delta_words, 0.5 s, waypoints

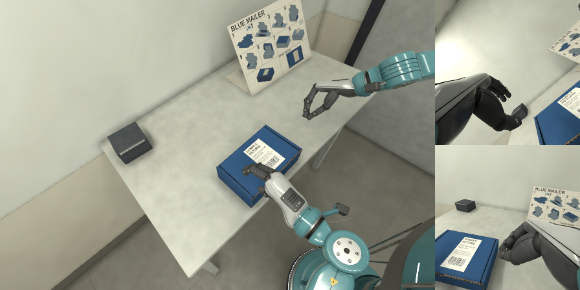R 229 492 437, -48 82 -31, -54 0 84, 0, tips 15 40 124, 21 51 125, 4 50 125. L 50 488 226, -51 67 55, 45 75 -49, 46, tips 15 -16 124, 21 -78 125, 4 -78 125. Base. Camera 675, -8 82 57, 100 10 0

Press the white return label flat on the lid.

R right 33 up 17 away 1 open 42t500478500i500524500m499525501 L right 0 open 1t500500500 B500500500
